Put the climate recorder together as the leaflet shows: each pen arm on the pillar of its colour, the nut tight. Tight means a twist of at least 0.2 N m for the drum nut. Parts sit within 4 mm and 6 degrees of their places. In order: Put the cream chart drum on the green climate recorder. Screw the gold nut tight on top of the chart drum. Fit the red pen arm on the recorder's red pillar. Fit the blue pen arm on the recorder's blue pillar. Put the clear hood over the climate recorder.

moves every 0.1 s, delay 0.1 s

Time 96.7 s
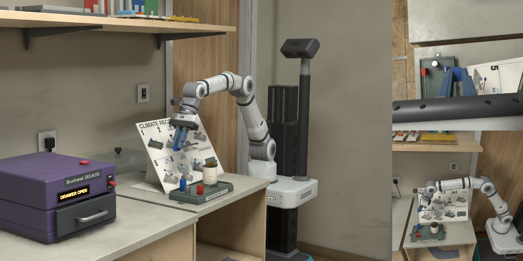C509 R483594730472588462418499557014e548540830

R507535489
R504525497
R501512500
hold
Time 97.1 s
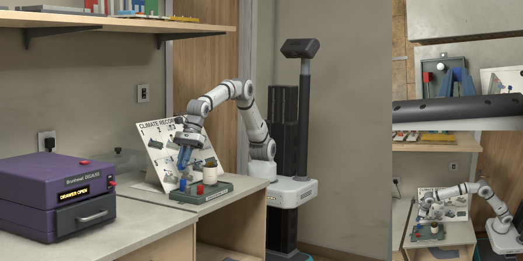C509 R486607726473588462418500557014e548542827

R500500501
hold
hold
R501501500500499500500
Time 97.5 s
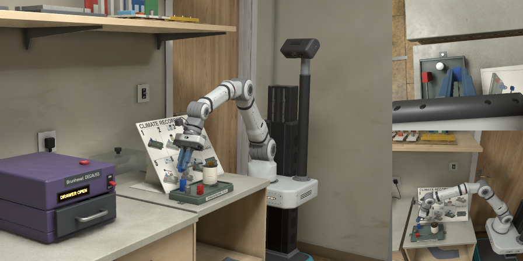C509 R486608726473588462418500557014e548542827

R503503500
R504504500499499500500
R503503500
R502503500
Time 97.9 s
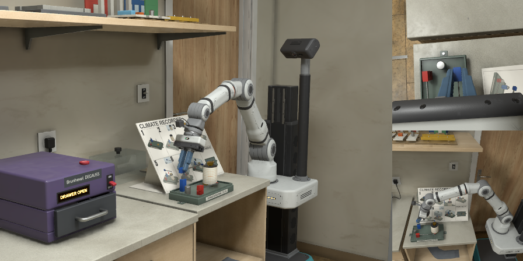C509 R487609725473588461417500556014e548542828

R502505500
R501505500
R500504500
R500505500
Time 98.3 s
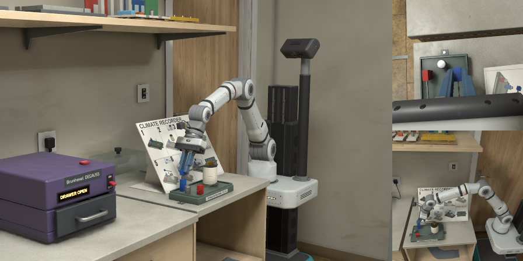C509 R487611725474588461417500556014e549542827

R500505500
R501506501
R501506501
R501505501
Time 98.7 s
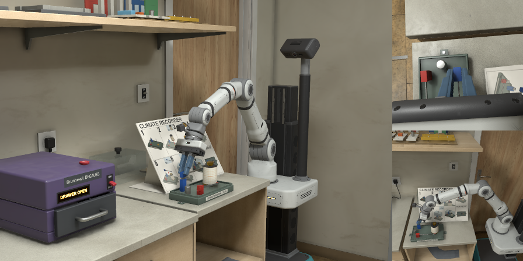C509 R487613725473588460417500556014e548542827

R500505501
hold
hold
R501500501500500499511
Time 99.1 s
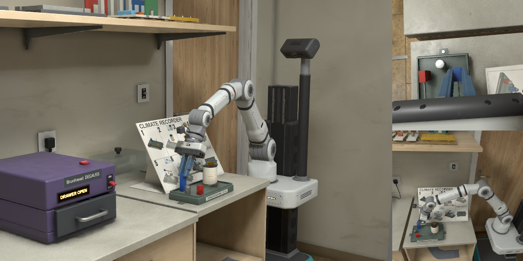C509 R487615725473588460417500556014e548543827

hold
hold
hold
R500498501500500500511
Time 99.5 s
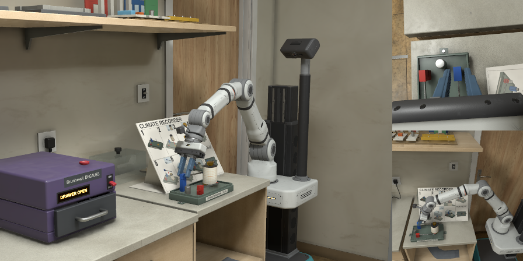C509 R488615725474588460417501556025e548543827

R502491504
R504483506
R504479507
R504482506
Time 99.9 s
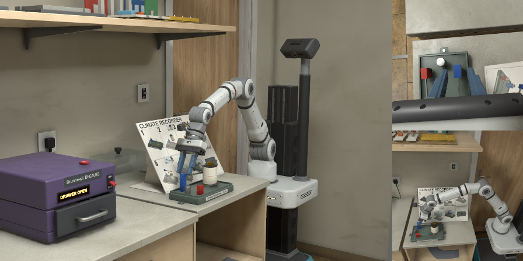C509 R489610727474588460417501556036e550540830

R502490504
R501497501
hold
hold
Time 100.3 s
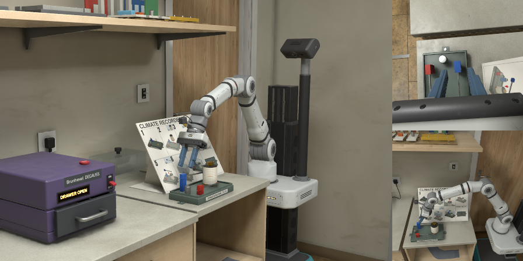C509 R489607729474588460417501556036e551539831

R495491505500500501518
R488481511
R482470517500501501500
R477463521500502501500
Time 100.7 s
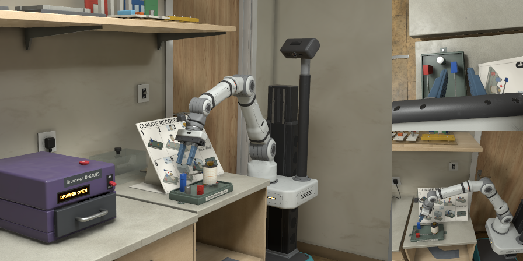C509 R486601732473588460417500556040e550537834

R474460524500502501500
R473460525499502501500
R473461525499502501500
R472461526500502501500
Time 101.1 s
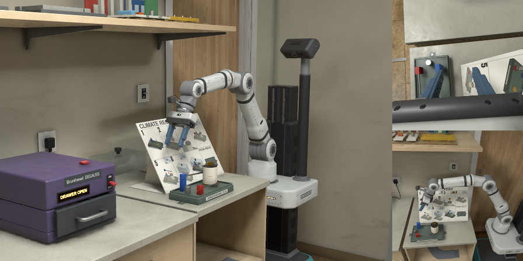C509 R475584742471587460419499559054e548535840

R470462527500502501500
R469465528499503501500
R468469529499503501500
R466472530499503501500
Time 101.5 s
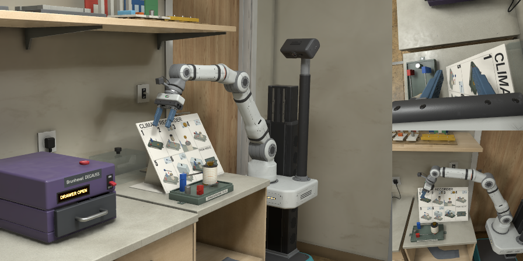C509 R462568755468586461421499562054e543535844

R463479532499503501500
R461487534499503501500
R461498535499502501500
R462508535499502501500
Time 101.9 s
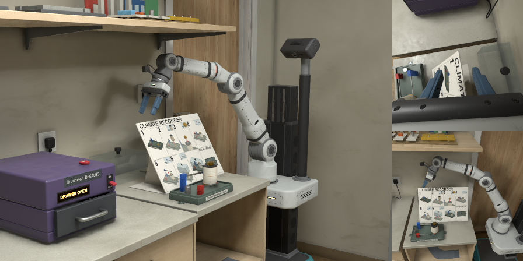C509 R448560767466585461424499564054e537537847

R464520533499503501500
R467528530499503501500
R471534528499502501500
R475539526498501501500
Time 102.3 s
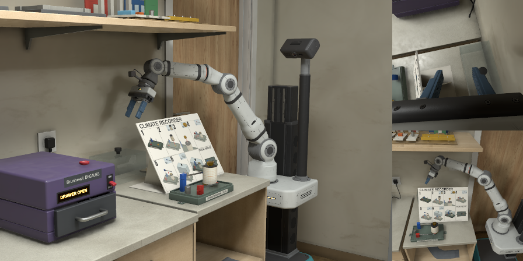C509 R432568782463584461426499567054e531538852

R477541524499501501500
R479539522499502501500
R485532516
R491521511
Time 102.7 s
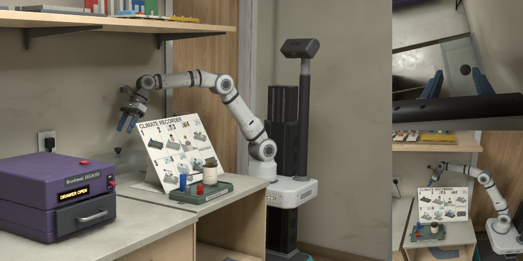C509 R420587793462583460427500569054e527539857

R495510505
hold
R500500500
hold
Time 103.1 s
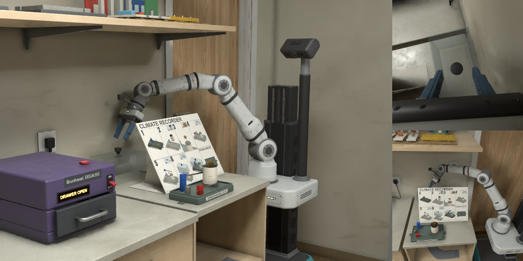C509 R419591795461583460427500569054e526539858

R500501500
R500508498
R499517496
R496523493499500500500
R494524492
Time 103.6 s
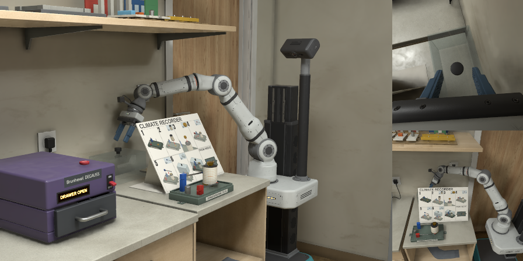C509 R418595794461583460427500569054e525540857

R495519493
R496513494
R497505497
R499502499
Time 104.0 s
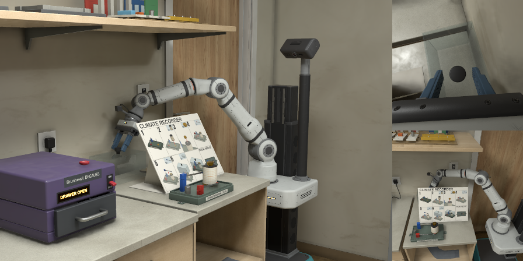C509 R416604791461583459427500569054e522543855

hold
R500499500500500499460
R500499500500500499460
R500500501500500500460
